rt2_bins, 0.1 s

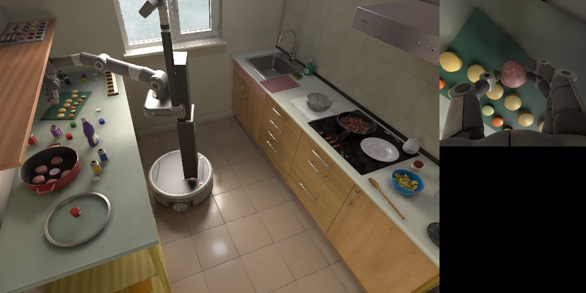R 879 -87 65, 22 18 -96, 62 -78 0, 51, tips 0 -37 176, 30 30 177, 0 37 178, -30 109 170. Base. Camera -294 1589 1122, -3 -73 -68, -100 4 0

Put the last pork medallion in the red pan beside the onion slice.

0 126 129 130 132 121 128 194 128 128 128 128 128 128 128 128 128 128 128 128 128 128 128
